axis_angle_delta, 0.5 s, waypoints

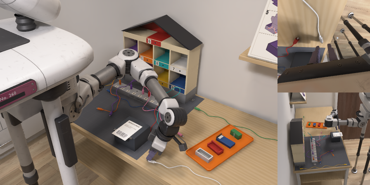R 441 -232 49, -16 37 -92, -92 -38 0, 26. Base. Camera -218 -740 865, 64 55 -53, 64 -77 -2

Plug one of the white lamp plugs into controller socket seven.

position: 0.6 -0.6 -3.4; rotation: 0.91 0.36 -0.21 11.3
base: -0.1 0.0 0.0
